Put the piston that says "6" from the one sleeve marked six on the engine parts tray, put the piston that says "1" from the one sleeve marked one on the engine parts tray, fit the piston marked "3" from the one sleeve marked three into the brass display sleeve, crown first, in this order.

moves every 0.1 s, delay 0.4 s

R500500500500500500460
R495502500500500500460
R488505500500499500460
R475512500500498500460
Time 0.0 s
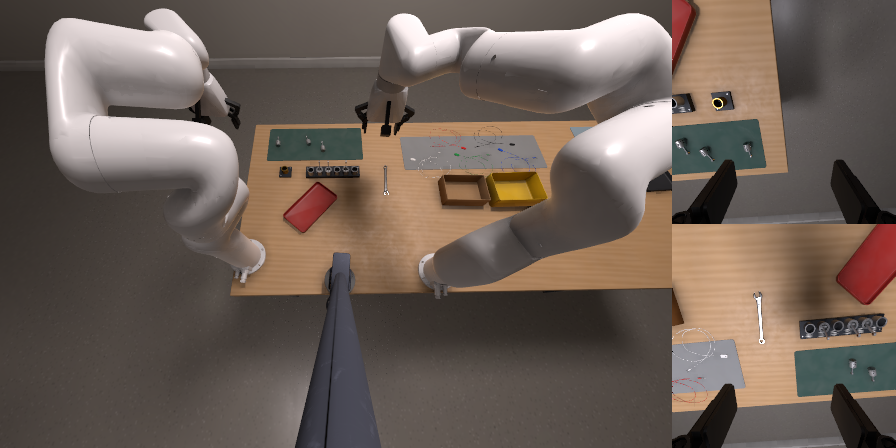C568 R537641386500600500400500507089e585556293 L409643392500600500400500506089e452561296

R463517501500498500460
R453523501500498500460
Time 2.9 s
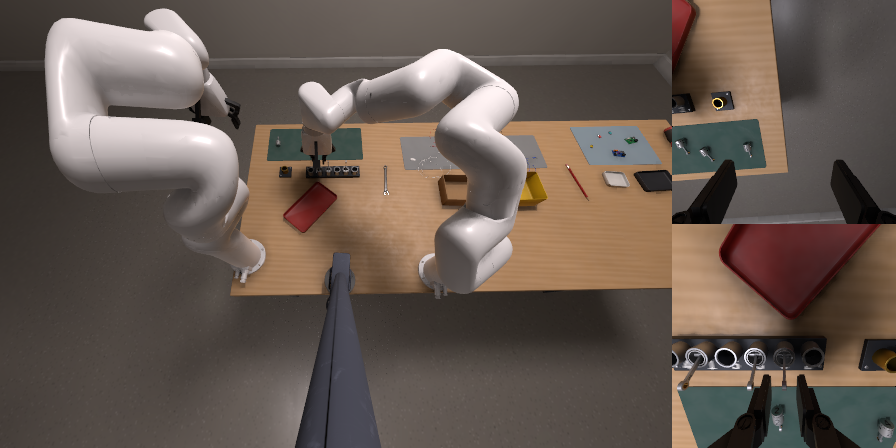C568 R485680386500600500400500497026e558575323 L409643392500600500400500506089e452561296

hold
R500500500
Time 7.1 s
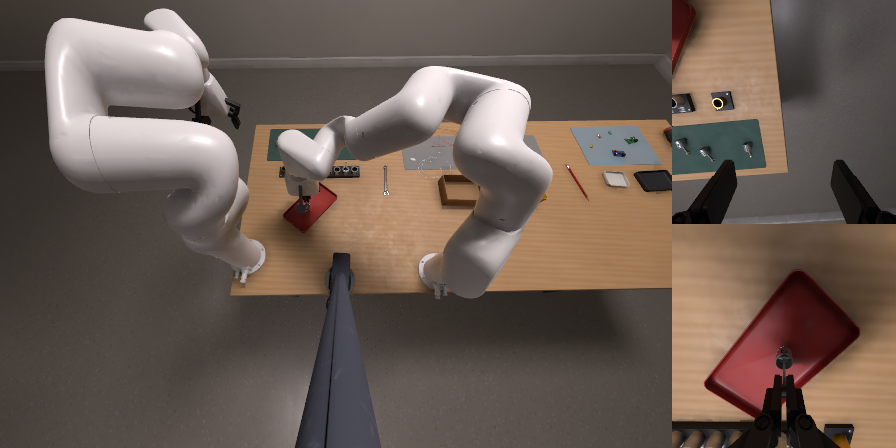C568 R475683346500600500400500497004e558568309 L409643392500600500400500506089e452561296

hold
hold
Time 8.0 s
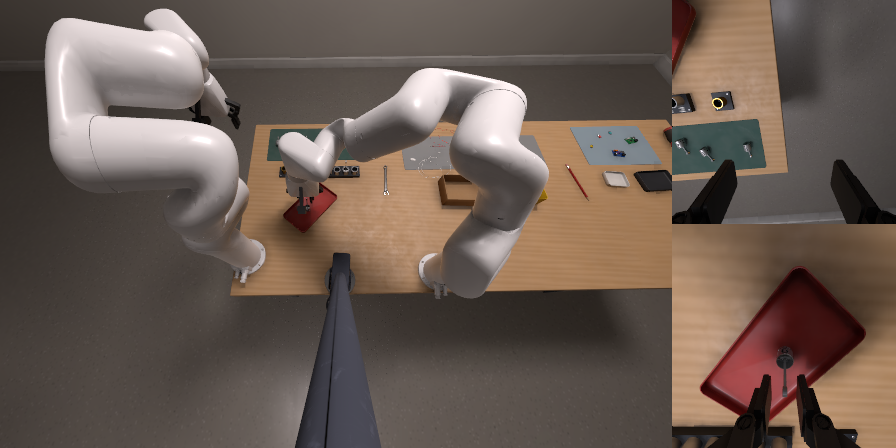C569 R475681347500600500400500497026e559567308 L409643392500600500400500506089e452561296

R542496545
R542498546500500500500e510498503
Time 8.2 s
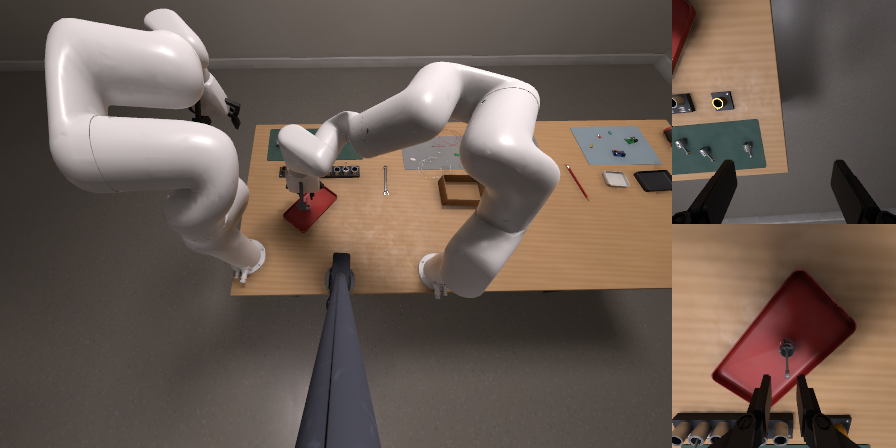C569 R478674349500600500400500497026e562565307 L409643392500600500400500506089e452561296

R541499546
R541501545
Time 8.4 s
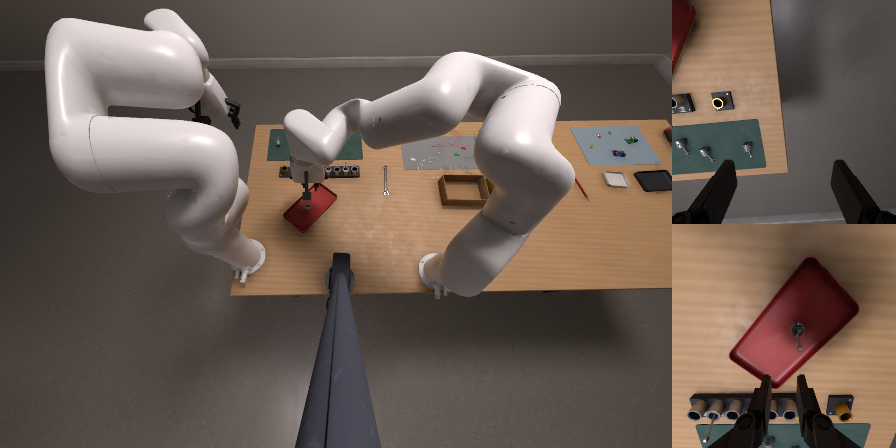C568 R484671357500600500400500497026e566563306 L409643392500600500400500506089e452561296

R538503542
R532504535
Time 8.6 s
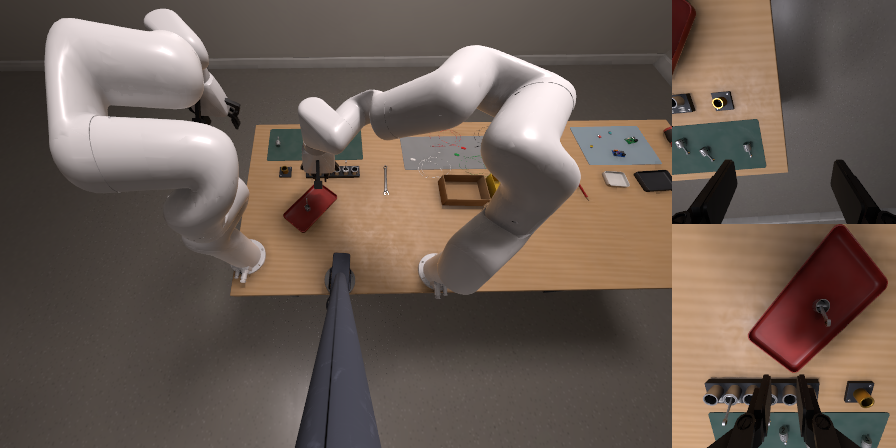C568 R492670366500600500400500497026e568563307 L409643392500600500400500506089e452561296

R523506525
R517507519
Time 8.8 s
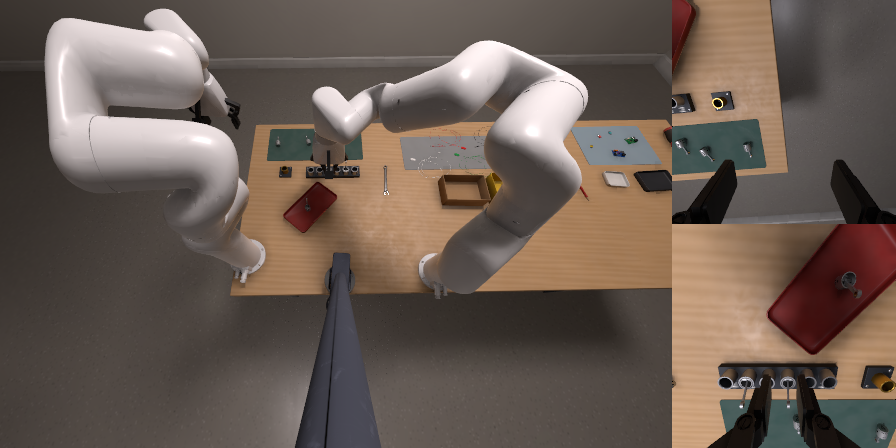C568 R500670375500600500400500497026e569563309 L409643392500600500400500506089e452561296

R509508509
R505507505
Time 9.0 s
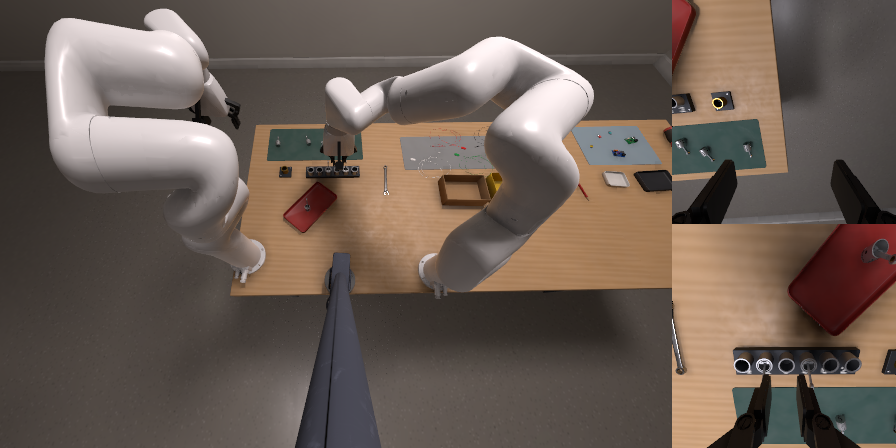C568 R507671382500600500400500497026e570564311 L409643392500600500400500506089e452561296

R501504502
hold
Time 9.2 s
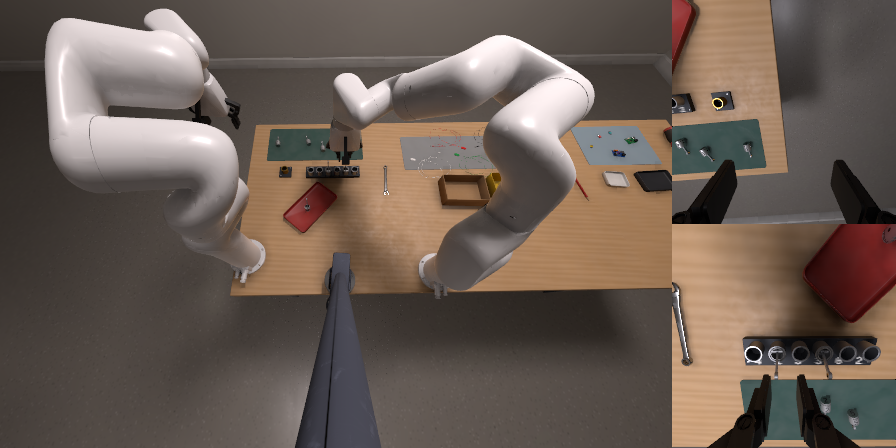C568 R510672386500600500400500497026e571564312 L409643392500600500400500506089e452561296

hold
hold
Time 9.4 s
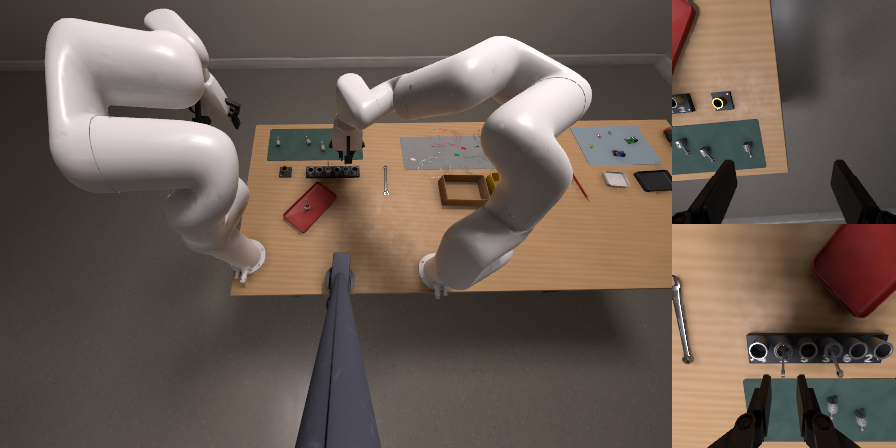C569 R511674387500600500400500497026e571565313 L409643392500600500400500506089e452561296

R500503500
R500507500
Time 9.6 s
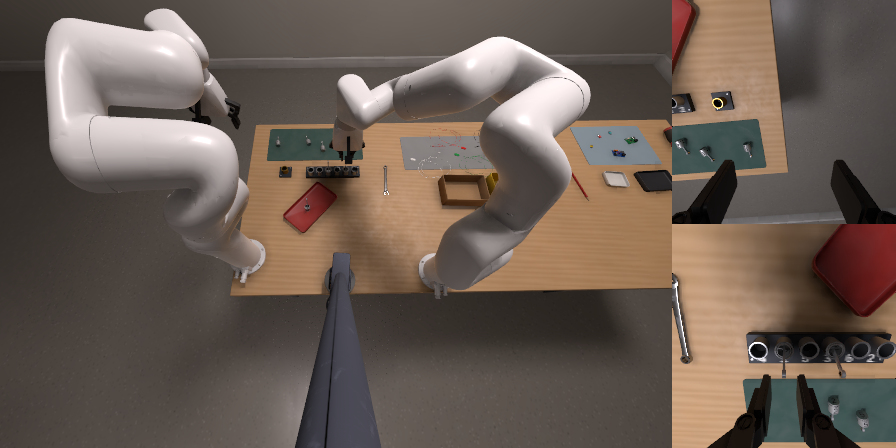C568 R511674387500600500400500497026e570565314 L409643392500600500400500506089e452561296

R500513499
R500516499
R499515500
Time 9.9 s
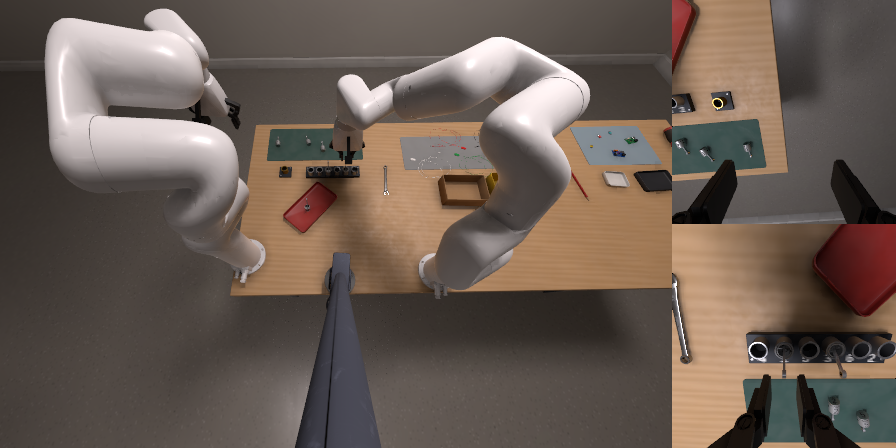C568 R511674387500600500400500497026e570565314 L409643392500600500400500506089e452561296

R500511500
R500506500
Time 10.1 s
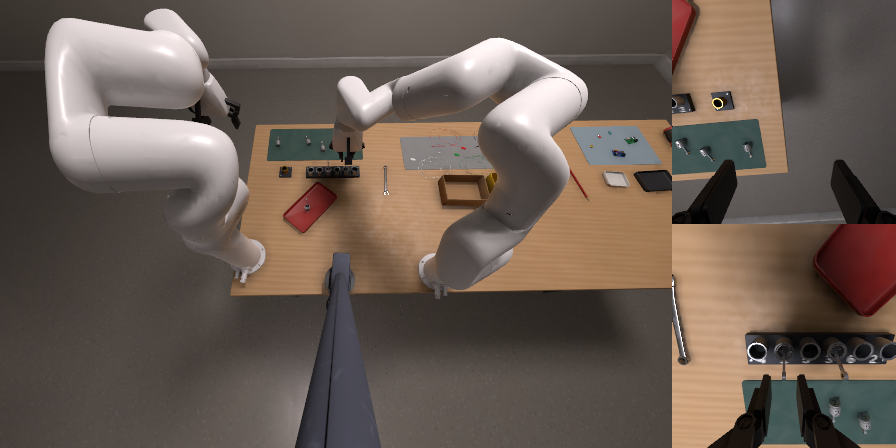C568 R511677387500600500400500497026e570565315 L409643392500600500400500506089e452561296

hold
hold
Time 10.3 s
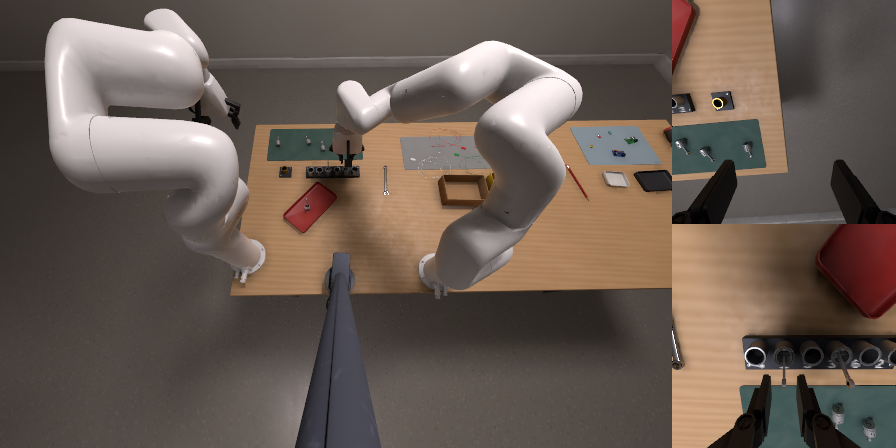C568 R511680387500600500400500497026e569566316 L409643392500600500400500506089e452561296

R500499500500500500474
hold
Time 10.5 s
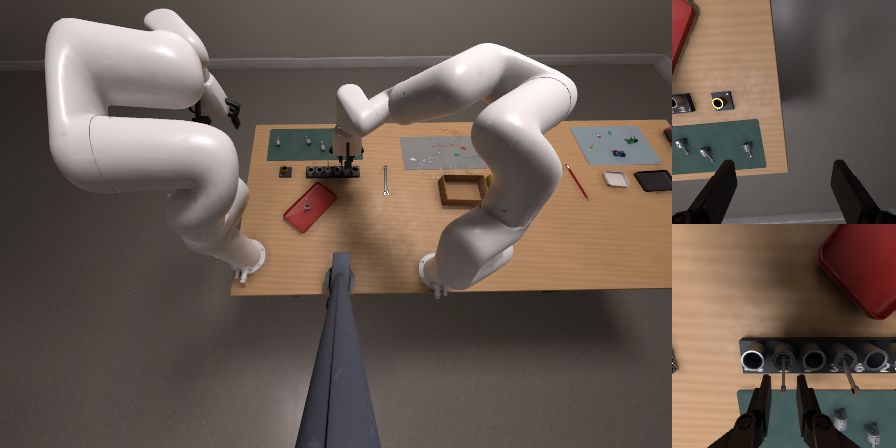C569 R511681387500600500400500497026e569567317 L409643392500600500400500506089e452561296

hold
hold
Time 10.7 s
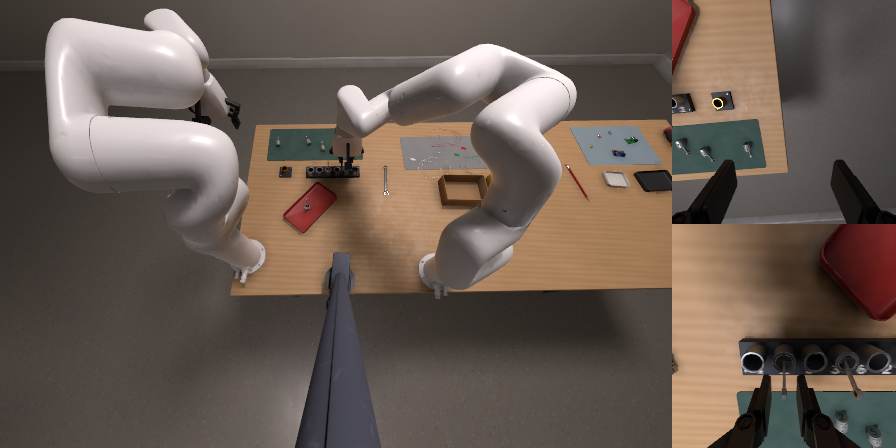C568 R511681387500600500400500497026e569567317 L409643392500600500400500506089e452561296

hold
hold
hold
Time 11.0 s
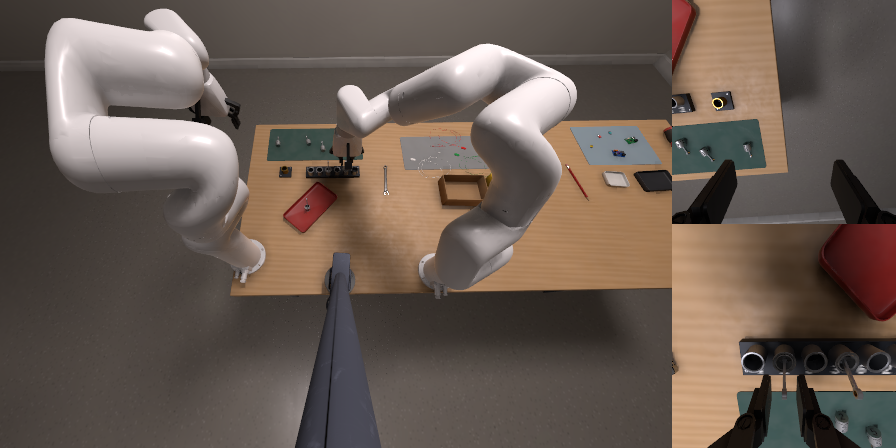C568 R511681387500600500400500497022e569567316 L409643392500600500400500506089e452561296

hold
hold
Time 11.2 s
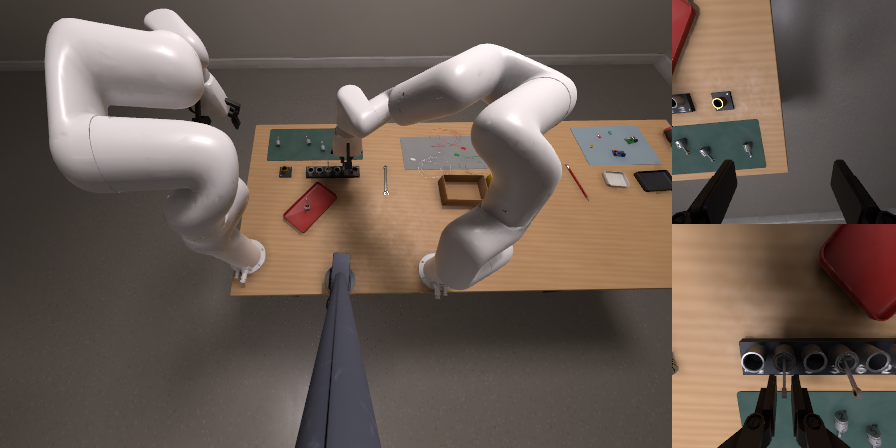C568 R511681387500600500400500497006e569567316 L409643392500600500400500506089e452561296

hold
R500495500
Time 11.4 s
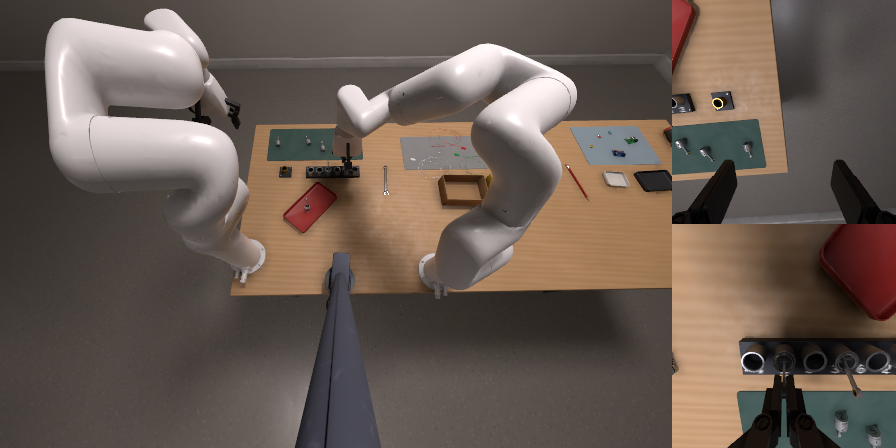C568 R511681387500600500400500497004e569567316 L409643392500600500400500506089e452561296

R500489500
R499482501
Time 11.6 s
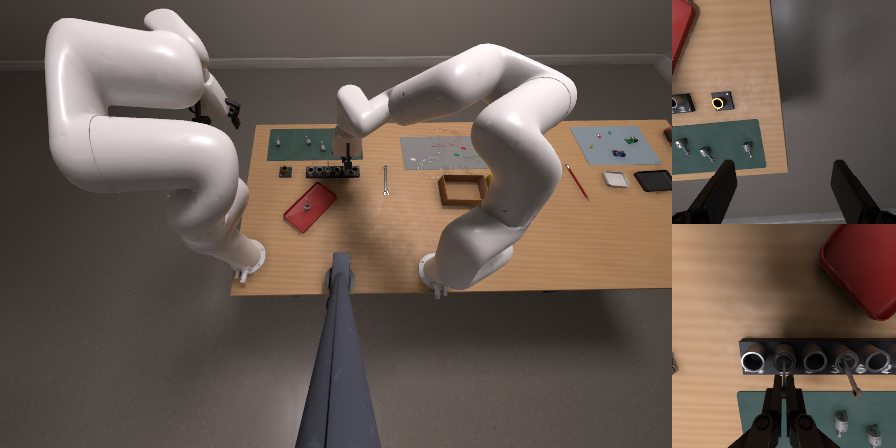C568 R511681387500600500400500497004e569567316 L409643392500600500400500506089e452561296

R500480501
R500478500
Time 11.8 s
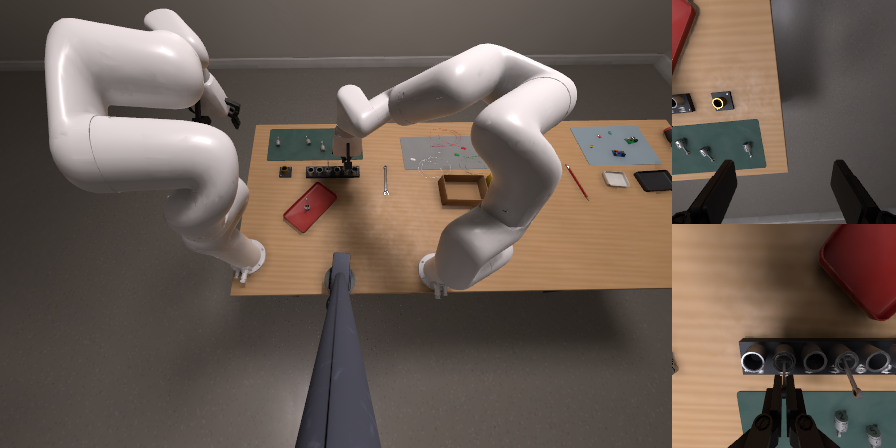C568 R511681387500600500400500497004e569567316 L409643392500600500400500506089e452561296

R499477499
R492479490
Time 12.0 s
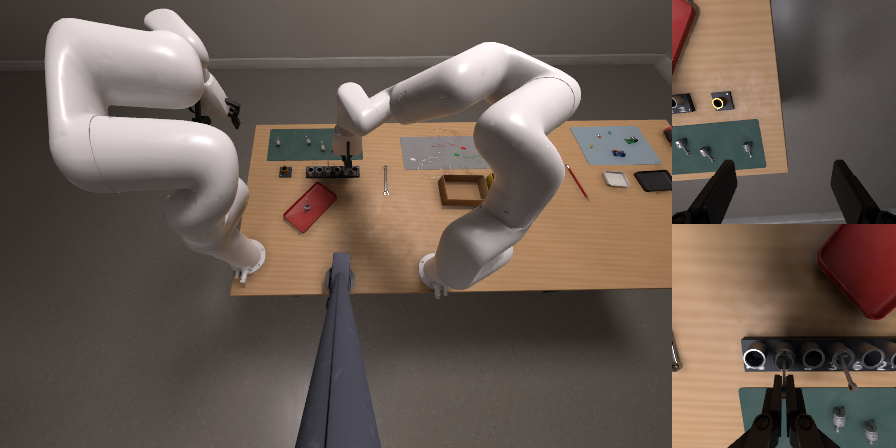C568 R511678387500600500400500497004e570566315 L409643392500600500400500506089e452561296

R482481481
R469488467
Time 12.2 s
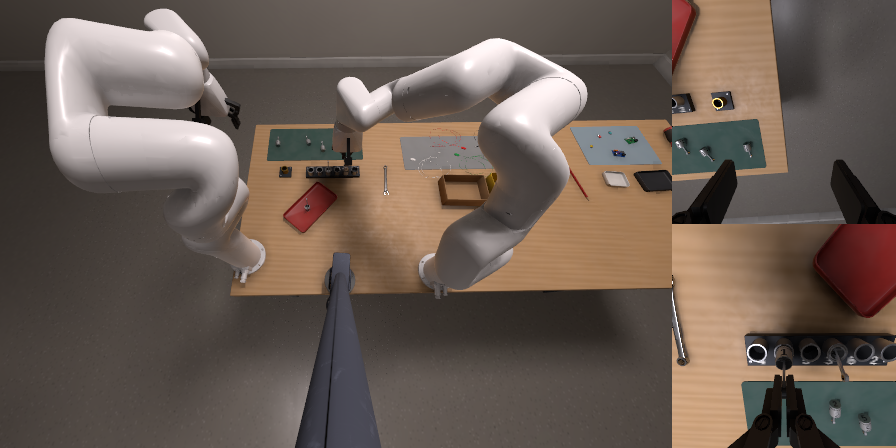C569 R511673387500600500400500497004e571565313 L409643392500600500400500506089e452561296

R463494460
R459499456
